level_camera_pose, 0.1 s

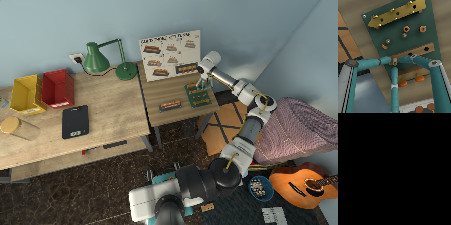R 237 1014 647, 0 100 0, -81 0 58, 19, tips 0 -16 199, 14 8 199, -14 8 200. Base. Camera 1051, 0 91 41, 100 0 0
R559754412500600500419500558019t500500500i500500500m500500500 B500500500

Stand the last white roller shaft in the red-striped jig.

R559754412500600500419500558016t500503500i498499500m503499500
